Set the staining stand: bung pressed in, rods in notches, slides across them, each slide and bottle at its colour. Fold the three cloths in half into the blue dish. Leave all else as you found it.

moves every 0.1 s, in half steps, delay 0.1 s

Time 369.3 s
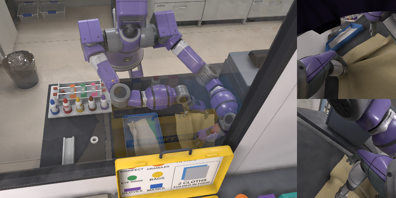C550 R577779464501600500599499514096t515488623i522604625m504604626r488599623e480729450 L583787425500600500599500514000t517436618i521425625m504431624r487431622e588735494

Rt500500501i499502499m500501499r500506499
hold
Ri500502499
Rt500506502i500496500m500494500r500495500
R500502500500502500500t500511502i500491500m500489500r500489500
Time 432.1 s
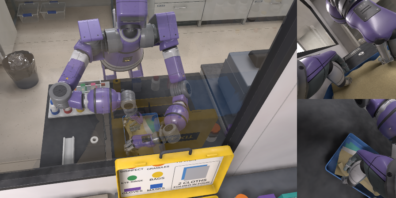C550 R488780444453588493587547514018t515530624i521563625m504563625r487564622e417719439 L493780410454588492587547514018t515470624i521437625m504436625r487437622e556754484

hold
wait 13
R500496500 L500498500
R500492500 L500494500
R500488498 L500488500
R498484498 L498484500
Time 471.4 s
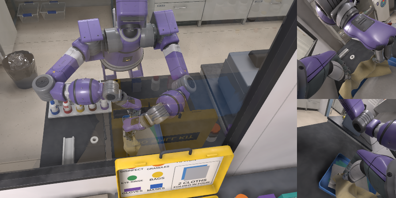C550 R494761449496600499599504516000t514538625i517551625m503547625r487547621e399716447 L493756416495600499600505493000t516460625i522448626m503455624r488453622e556732471

R506504500502500496500 L516504498502498496500
R508504500502500494500 L520504498502498494500
R510504500500500494500 L524502496502496494500
R510504500500500494500 L524502496500496494500e516490500
R510506502502500494500 L524504496502496494500
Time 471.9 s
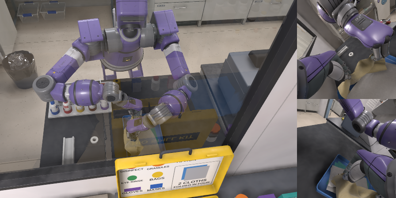C550 R496762449500600500599500516000t514538625i517551625m503547625r487547621e399717447 L498757416499600500600501496000t516460625i522448626m503455624r488453622e558732471

R510506500502500494500 L524506498502496494500
R512506500500500494500 L524506496502496494500
R512508502500500494500 L524508496500496494500
R512508502502500494500 L524508496500496494500
R512508500 L522510496500496494500
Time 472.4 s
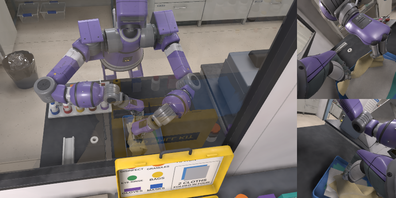C550 R499763449505600501599495516000t514538625i517551625m503547625r487547621e399720447 L505759415505600501600495500000t516460625i522448626m503455624r488453622e561730472

R514508500500500496500 L522510496500496496500
R514510502500500494500 L522510496500496496500
R512510502 L522510496500494496500
R510508500500500496500 L520508496500496496500
R510506500 L516508498500496496500
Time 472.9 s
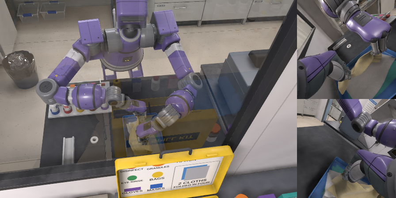C550 R502766449508600501598491516000t514538625i517550625m503547625r487547621e401722447 L511761414509600501600491504000t516460625i522448626m503455624r488453622e563730473

R508504500500500498500 L512506498
L508504498500498498500
R502502500500500498500
hold
hold
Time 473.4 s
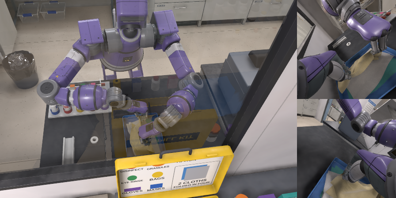C550 R504767449510599501598490516000t514538625i517550625m503547625r487547621e402723447 L513762413510599502599490506000t516460625i522448626m503455624r488453622e565730473

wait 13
R502500502 L504502500
R504502502 L506506500
R508504502 L508508502
R510506502 L510510502
R512506502 L514512502
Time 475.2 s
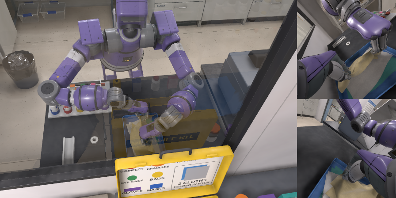C550 R505767450511599501598489516000t514538625i517550625m503547625r487547621e402724447 L514764414510599502599490506000t516460625i522448626m503455624r488453622e565731474

R514508504 L516516502
R516508504502498500500 L514516500
R516510502 L514516500
R516510502500500502500 L514518502
R516510504 L514520502500500502500
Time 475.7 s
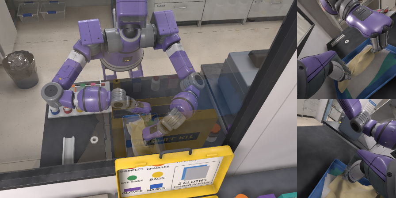C550 R509769451510599502598490516000t514538625i517550625m503547625r487547621e406726445 L518768414510599502599490506000t516460625i522448626m503455624r488453622e567733475

R514508502498500502500 L514518502500498504500
R514510502500500504500 L514518500
R514510500e518498492 L510516500500498502500
R512508502500500502500 L508514500
R508506502 L506510500498500502500
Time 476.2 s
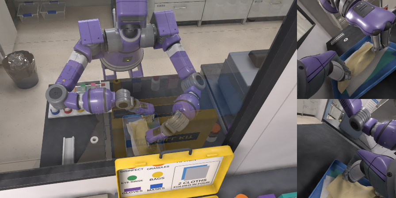C550 R512772451508600502598492516000t514538625i517550625m503547625r487547621e411727443 L521772414508600502599492507000t516460625i522448626m503455624r488453622e569735478

L506508500
R502502500
hold
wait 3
R498500500
R496502498 L500502500
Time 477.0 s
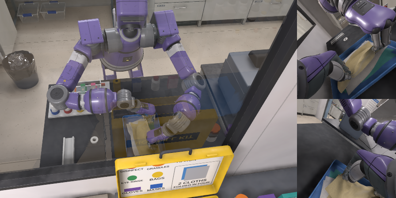C550 R513772451507600502598492516000t514538625i517550625m503547625r487547621e412727443 L522774414507600501599493507000t516460625i522448626m503455624r488453622e569736479

R494502498 L500504502
R492502496498500502500
R490504496 L500504500502498502500
R488504496 L498504500
R486506496500502500500 L498506500
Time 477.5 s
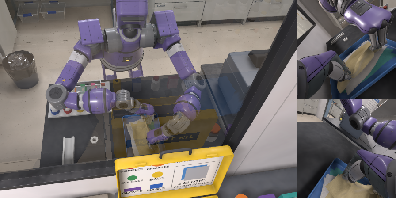C550 R511773451506600501598493516000t514538625i517551625m503547625r487547621e411727443 L522774414507600502599493507000t516460625i522448626m503455624r488453622e569737479

R486504496
R488504496 L500504500
R492502496 L500504500
R494502496 L500504500
R496502498
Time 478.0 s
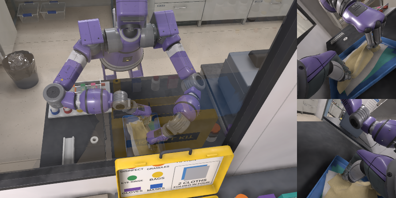C550 R508774449507600501599493516000t514538625i517551625m503547625r487547621e408727445 L522775414506600502600493508000t516460625i522448626m503455624r488453622e569737479

hold
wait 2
R498496500
R496494500 L498498500
R494490498 L498496500
R494488498 L496494500
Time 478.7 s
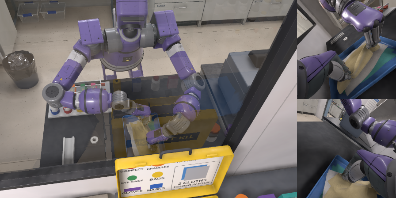C550 R507774449507600501599493516000t514538625i517551625m503547625r487547621e407726445 L522775414506600502600493508000t516460625i522448626m503455624r488453622e569737479

R492484496500500502500 L496492500
R490482496 L494490500498500500500
R488482496 L496490500
R488482498 L496490498500500502500
R488482496 L494490498
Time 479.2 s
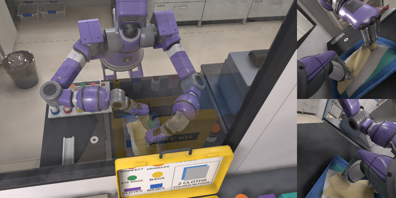C550 R505769448506600501599494516000t514538625i517551625m503547625r487547621e405724445 L521773414506600501600494508000t516460625i522448626m503455624r488453622e569737479

R488482496500500502500 L494490500
R486484496 L494490500
R486486496500500502500 L494490500498500502500
R484490494500500502500 L494492498
R482490494 L494492498
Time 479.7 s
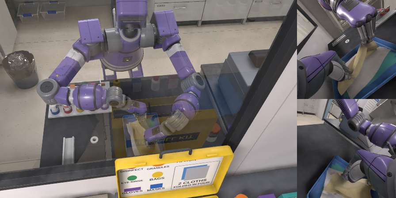C550 R501765447505600501599495516000t514538625i517551625m503547625r487547621e402721446 L519771414505600500600495508000t516460625i522448626m503455624r488453622e568736478

R480490494500500502500 L492492498500500502500
R480490494498500504500 L492492500
R482492494 L494492500500500502500
R484496496500500502500 L494492498500500502500
R486504498 L492492498
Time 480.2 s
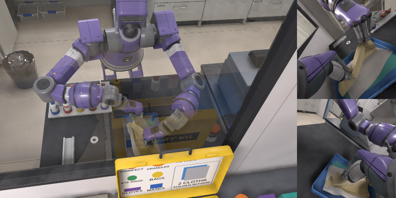C550 R497763446503600500599497516000t514538625i517551625m503547625r487548622e399719448 L517768414503600500600497508000t516459625i522448626m503455624r488453622e568736477

R490510500500500502500 L492494498500502502500
R494512500
R498514500 L500502500
R498512500 L500504500
R498508500 L500504500
